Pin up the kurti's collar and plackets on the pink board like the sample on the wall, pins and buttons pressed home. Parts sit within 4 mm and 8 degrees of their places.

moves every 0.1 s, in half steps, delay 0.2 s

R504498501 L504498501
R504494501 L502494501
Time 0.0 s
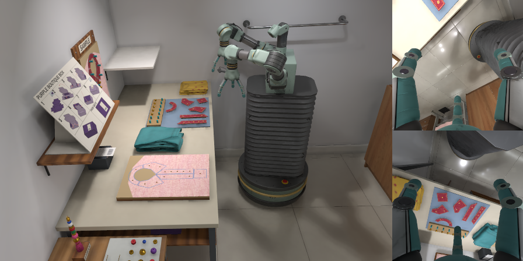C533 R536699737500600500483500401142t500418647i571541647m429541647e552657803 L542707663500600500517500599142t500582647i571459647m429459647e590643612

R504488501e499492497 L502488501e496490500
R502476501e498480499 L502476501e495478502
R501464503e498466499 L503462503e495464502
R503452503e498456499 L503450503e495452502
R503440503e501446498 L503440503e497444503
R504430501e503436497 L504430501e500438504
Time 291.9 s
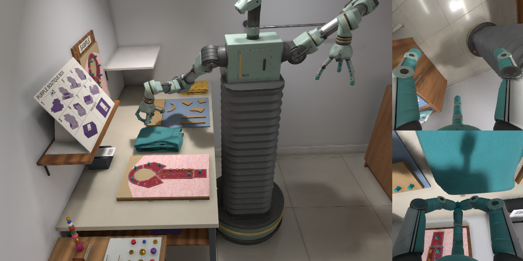C533 R411737631471595507434485427007t500488631i511506631m491506630e462702685 L649648572500600500400500498142t500582647i571459647m429459647e691585629

R547496343496520491500t500514489e387448391
R556496345494522490500e400448382
R563496350494522490500e414450372
R567498351495522488500e428454363
R569502351494520490500e445464356
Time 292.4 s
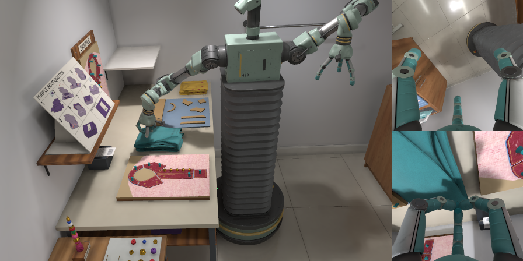C533 R420738599478597509423488437007t500488631i511506631m491506631e440692663 L649648572500600500400500498142t500582647i571459647m429459647e691585629

R569506351493520490500e467480353
R567518353493520490500e493506355
R566528354493520490500e522534357
R565540358493520490500e547556362
R566548363493518490500e566570369
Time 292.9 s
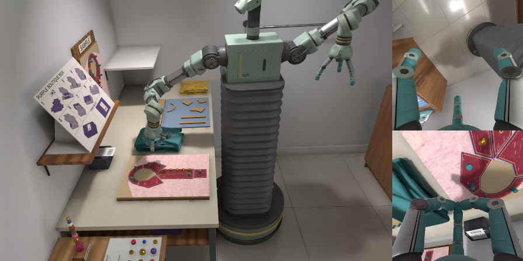C533 R433740570485599509415492449007t500488631i511506631m491506631e433689634 L649648572500600500400500498142t500582647i571459647m429459647e691585629

R560552378492516492500e576570386
R552554398491514493500
R539554428493510496500
R525550455495506496500
R512540479
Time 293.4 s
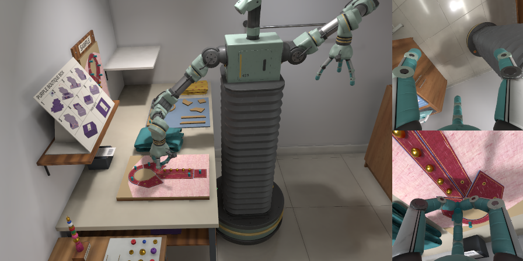C533 R443750548492599507409495458007t500488631i511506631m491506631e443699616 L649648572500600500400500498142t500582647i571459647m429459647e691585629

R504528493498502499500t500511491i485492487m510492493
R502516499t500510492i486493489m508493495
R501508502
hold
R501500502
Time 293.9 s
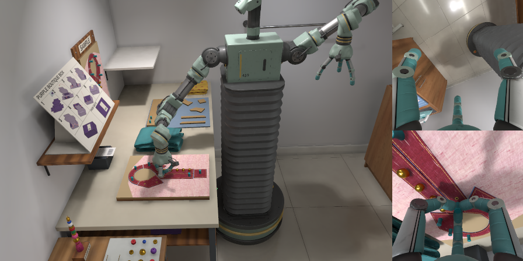C533 R445757544493600505408495461007t500488631i511506631m491506631e450705611 L649648572500600500400500498142t500582647i571459647m429459647e691585629

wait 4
R501496502
hold
hold
R501496502
hold
hold
R501500502
R501504502
R501508502
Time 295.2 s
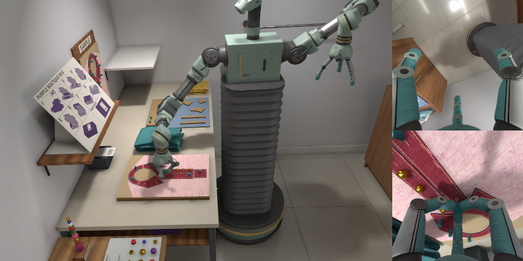C533 R446757544493600505408495461007t500488631i511506631m491506631e450705611 L649648572500600500400500498142t500582647i571459647m429459647e691585629

R501508502
R501508502
R501508502
hold
Rt501511491i486492488m510493494
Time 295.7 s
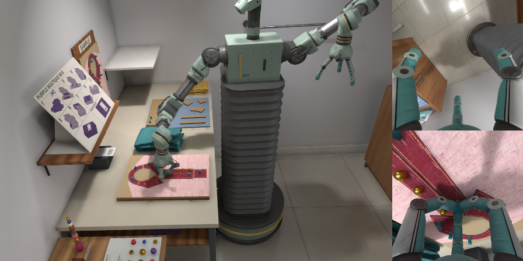C533 R446759544493600505408495461007t500488631i511506631m491506631e451706611 L649648572500600500400500498142t500582647i571459647m429459647e691585629

Rt501513489i484491485m512492492
Rt501514488i482490483m514491490
Ri481489482m515490489
Rt501515488
R501506502t501515488
R501514502
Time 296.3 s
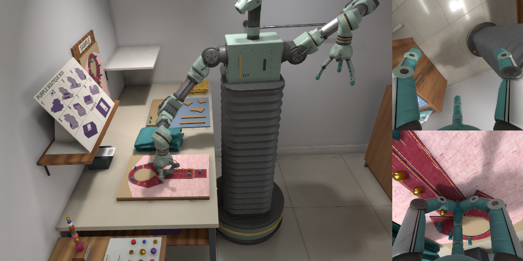C533 R446759544493600505408495461007t500488631i511506631m491506631e451706611 L649648572500600500400500498142t500582647i571459647m429459647e691585629

R499522502
R499528502
R501532502
R501534502
R501530502t500513491i482489485m517489484e517516499
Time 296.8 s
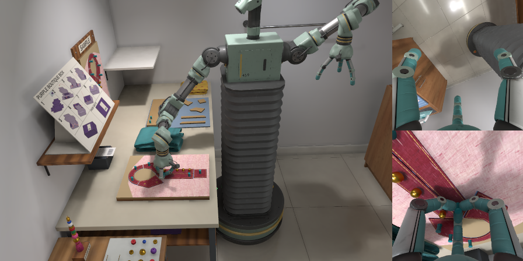C533 R446762544492600505408495461007t500489631i511506631m491506631e452707611 L650648572500600500400500498142t500582647i571459647m429459647e691585629

hold
hold
hold
hold
hold
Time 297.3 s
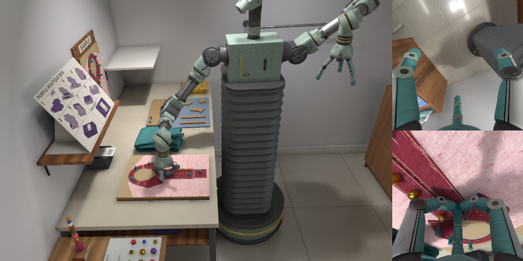C533 R446762544492600504408494461008t500488629i510506630m490506629e453708611 L650648572500600500400500498142t500582647i571459647m429459647e691585628

R501512502
R501502502t500510494i486492489m514492490
R501496502t500503498i495497497m505497497
R501492502t500499500i501500500m499500500
R501490502t500498500i502501500m498501500
R501484502t500497500i503502500m497502500
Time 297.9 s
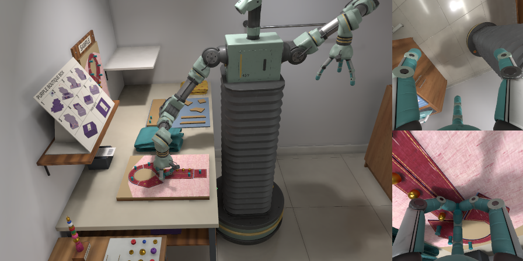C533 R446762544493600505408495460008t500487630i510506630m490506630e453707611 L649648572500600500400500498142t500582647i571459647m429459647e691585629

R501470502t500496500i503502500m497502500
R501454504t500495501i505503501m495503501
R496442515500498500500t500495502i505503502m495503502
R487436532501496502500m496502502
R477432560503492503500e445458547
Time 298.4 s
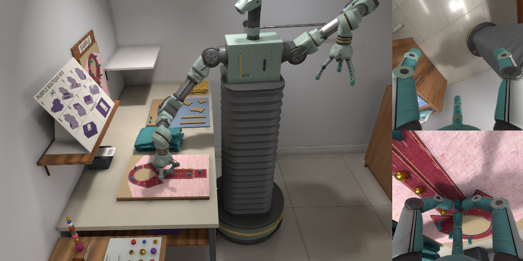C533 R446756544493600505408495460021t500481631i516509631m484510631e450705611 L650648572500600500400500498142t500582647i571459647m429459647e691585629

R464432590503488505500t500499501e434448573
R452432617505484505500m499500501e426434602
R447434637505482505500e428426621
R441440650507480506500e441428635
R441452656506480508500e466448644
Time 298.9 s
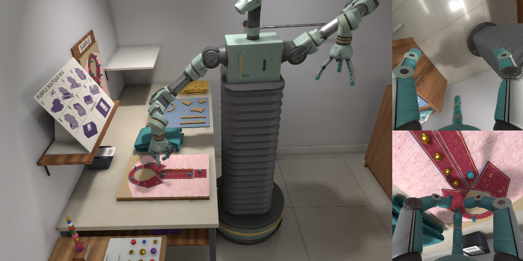C533 R439744561489599506412493453026t500479633i518510632m482510632e437694627 L649648572500600500400500498142t500582647i571459647m429459647e691585629

R439466657506480508500e495476650
R438478661506480508500e523502654
R435488664506480510500e550522653
R434494668506482510500e570536649
R437498671506482510500e589544640
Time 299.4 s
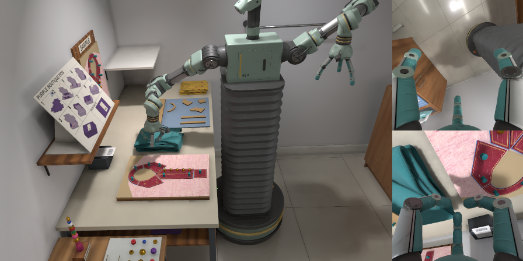C533 R427737592483598507420491441026t500479633i518510632m482510633e436690657 L649648572500600500400500498142t500582647i571459647m429459647e691585629

R443498673506482510500e605550629
R452498676505480512500e619552617
R464500677505482512500e631552604
R477500678505482512500e638550591
R487500679504482509500e642544578
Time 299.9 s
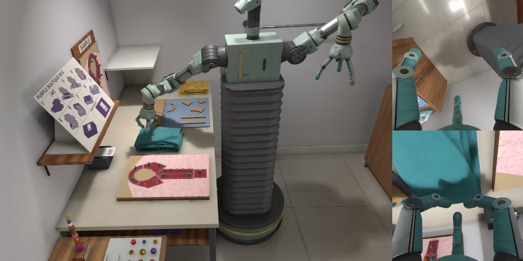C533 R415737625476597506429487431026t500479633i518510632m482510633e457699683 L649648572500600500400500498142t500582647i571459647m429459647e691585629

R495500679504480509500e642536565
R499500680504480509500e636528555
R501504681503480511500e629520545
R502512677503480511500e619518534
R502538663503480511500e611524513
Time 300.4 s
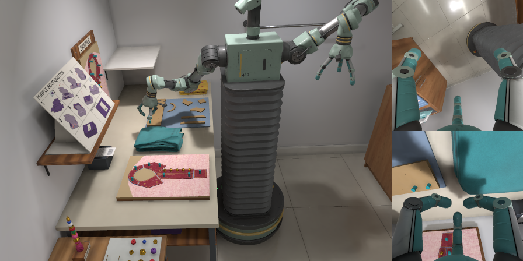C533 R413737656470595504438484423026t500479633i518510632m482510633e479706694 L649648572500600500400500498142t500582647i571459647m429459647e691585629

R503566644504480509500e595532494
R502588611502482509500e577536478
R502594582502486507500e558534471
R501584546e538530469
R500568523
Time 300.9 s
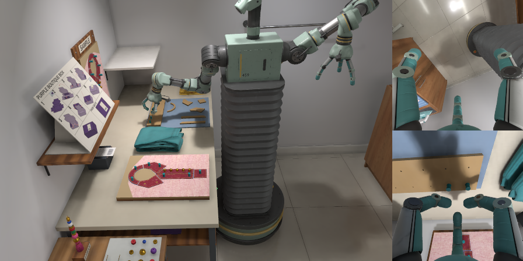C533 R414747685464593501450481416026t500479633i518510632m482510633e500710697 L650648572500600500400500498142t500582647i571459647m429459647e691585629

R500544508
hold
hold
hold
hold
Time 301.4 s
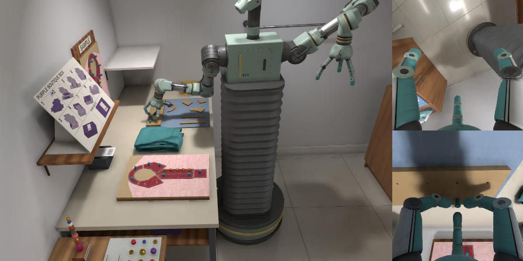C533 R414758689463593500452481414026t500479633i518510632m482510633e504715692 L650648572500600500400500498142t500582647i571459647m429459647e691585629

hold
hold
R498500499
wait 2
R485510500
R477518500
R475524499
R484522499t500505500i497498501m504498500
R492516500i492495501m509495500
